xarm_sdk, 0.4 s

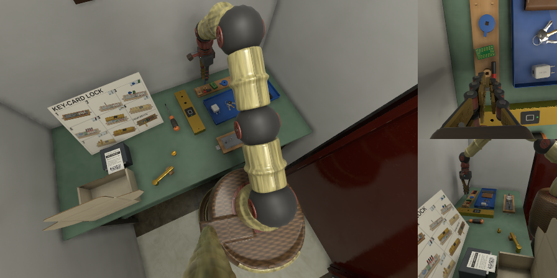R 753 70 120, -1 0 -100, -97 -24 0, 7. Base. Camera 32 172 934, 38 -6 -92, -17 -99 0
arm.set_servo_cartesian([752.8, 69.7, 120.4, 179.8, 0.3, -76.1])
arm.set_gripper_position(42)
base.move(0.0, 0.0, 0.0)

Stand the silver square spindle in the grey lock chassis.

arm.set_servo_cartesian([752.2, 68.9, 128.2, 180.1, 0.1, -76.1])
arm.set_gripper_position(1)
